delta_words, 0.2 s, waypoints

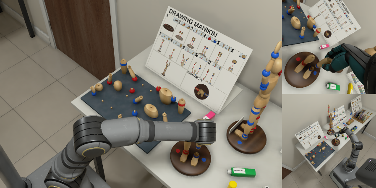R 197 938 613, -1 100 0, 38 0 93, 18, tips 13 24 104, 20 54 105, 5 54 105. Base. Camera 1885, -1 76 65, 100 1 0

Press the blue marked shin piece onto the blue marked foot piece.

R right 1 down 25 near 3 tipaway 0 close 14t501508498i499496499m500497498 B500500500
